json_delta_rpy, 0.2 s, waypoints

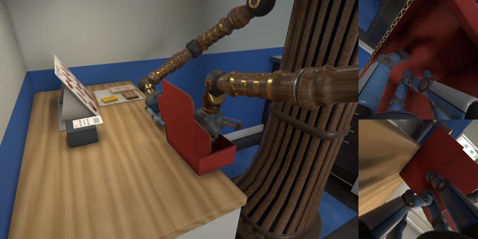R 591 -180 923, -3 96 -29, 7 30 95, 0, tips 0 26 160, 32 5 190, -1 33 189, -32 4 190. L 545 12 890, 3 -22 -98, -1 98 -22, 0, tips 0 -27 161, 37 -6 187, -1 -35 190, -30 -4 189. Base. Camera 951 608 1382, -41 -79 -46, -89 46 1

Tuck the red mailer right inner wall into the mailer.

{"right": {"position": {"x": 26.9, "y": 8.6, "z": 10.0}, "rotation": {"roll": 7.2, "pitch": 1.8, "yaw": -0.6}, "thumb": {"thumb_x": 0.0, "thumb_y": 1.2, "thumb_z": -0.8}, "index": {"index_x": 1.0, "index_y": 0.1, "index_z": -0.1}, "middle": {"middle_x": -0.8, "middle_y": 0.0, "middle_z": 0.1}, "ring": {"ring_x": 0.0, "ring_y": -0.1, "ring_z": -0.2}}, "left": {"position": {"x": -3.4, "y": -0.1, "z": -11.3}, "rotation": {"roll": -1.2, "pitch": 1.1, "yaw": -0.1}, "thumb": {"thumb_x": 0.0, "thumb_y": -3.1, "thumb_z": -2.5}, "index": {"index_x": 9.4, "index_y": 1.9, "index_z": 3.0}, "middle": {"middle_x": 0.0, "middle_y": 1.7, "middle_z": 0.0}, "ring": {"ring_x": -13.4, "ring_y": 3.6, "ring_z": 2.3}}, "base": {"forward": -0.1, "left": 0.0, "turn_left": 0.0}}
